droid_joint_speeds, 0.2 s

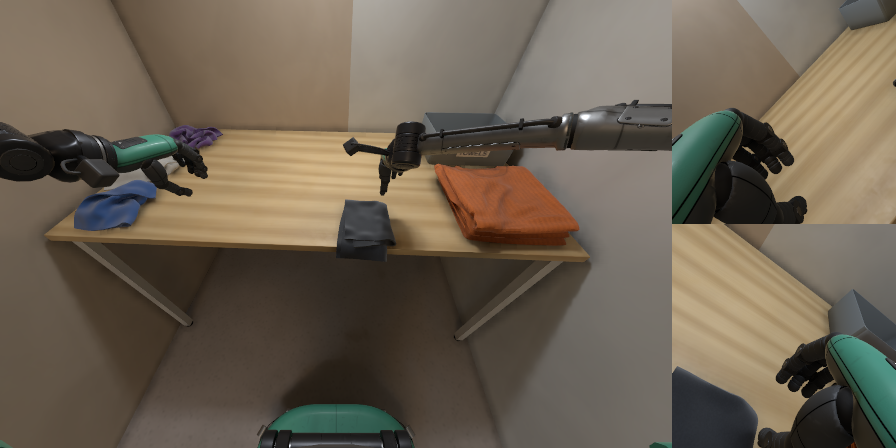R joints 115 32 -122 92 54 -54 89, 644 -128 134, 16 -1 -99, 97 -16 16, 45, tips 15 17 124, 21 77 126, 4 77 125, -12 77 122, -28 78 109. L joints 38 90 -29 120 82 -35 9, 521 295 225, 32 -14 -94, -85 40 -35, 31, tips 15 -24 124, 21 -69 125, 4 -69 125, -13 -70 122, -28 -72 109. Torso joints 244. Base. Head 0 39. Camera 139 1 497, 69 0 -72, 0 -100 0

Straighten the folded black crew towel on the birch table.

[0.20, 0.69, -0.17, 0.98, -0.99, 0.13, 0.28, 0.53, 0.000, 0.000, 0.000, 0.000, 0.000, 0.000, 0.000, 0.000, 0.000, 0.000, 0.000, 0.000, 0.000, 0.000, 0.000, 0.00, 0.00, 0.00, 0.00, 0.01, 0.01, -0.01, 0.68, 0.000, 0.000, 0.000, 0.000, 0.000, 0.000, 0.000, 0.000, 0.000, 0.000, 0.000, 0.000, 0.000, 0.000, 0.000, 0.001, 0.000, 0.000, 0.00, 0.00, 0.00]
